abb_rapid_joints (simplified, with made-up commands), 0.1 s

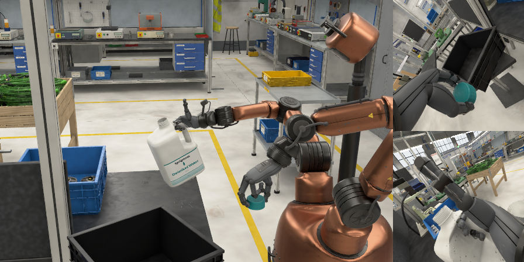R joints -82 -56 -79 119 40 -38 -24, 529 -416 335, 87 43 -23, 42 -90 -9, 7, tips 103 3 28, 23 22 64, 4 24 70, -14 28 53. L joints -4 -21 0 125 -36 44 27, 350 259 356, -1 0 -100, -98 -18 1, 40, tips 14 -12 104, 20 -65 105, 5 -65 105, -8 -36 47. Torso joints 174. Camera 614 1250 897, -11 -94 -33, -99 11 0
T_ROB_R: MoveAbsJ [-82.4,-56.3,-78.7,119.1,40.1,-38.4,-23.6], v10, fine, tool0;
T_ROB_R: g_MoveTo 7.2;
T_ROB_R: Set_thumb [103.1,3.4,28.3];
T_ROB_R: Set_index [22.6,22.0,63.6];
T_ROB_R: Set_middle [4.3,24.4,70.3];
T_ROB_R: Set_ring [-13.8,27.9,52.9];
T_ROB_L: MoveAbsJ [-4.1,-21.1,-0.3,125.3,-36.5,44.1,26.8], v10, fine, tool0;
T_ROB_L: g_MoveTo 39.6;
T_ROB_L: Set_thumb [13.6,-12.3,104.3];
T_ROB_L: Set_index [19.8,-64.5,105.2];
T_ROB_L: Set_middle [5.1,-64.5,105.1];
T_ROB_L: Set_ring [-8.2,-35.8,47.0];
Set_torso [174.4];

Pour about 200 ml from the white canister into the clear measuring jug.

T_ROB_R: MoveAbsJ [-89.1,-67.0,-82.0,121.9,23.1,-47.1,-17.7], v500, fine, tool0;
T_ROB_R: g_MoveTo 7.3;
T_ROB_R: Set_thumb [103.2,3.3,28.2];
T_ROB_R: Set_index [23.0,22.1,63.5];
T_ROB_R: Set_middle [4.3,23.8,70.0];
T_ROB_R: Set_ring [-13.7,29.2,51.9];
T_ROB_L: MoveAbsJ [-4.2,-21.4,-0.5,125.3,-36.3,44.3,26.4], v20, fine, tool0;
T_ROB_L: g_MoveTo 24.7;
T_ROB_L: Set_thumb [15.3,-45.6,94.2];
T_ROB_L: Set_index [18.2,-47.0,101.3];
T_ROB_L: Set_middle [4.3,-48.1,100.2];
T_ROB_L: Set_ring [-8.2,-35.8,46.9];
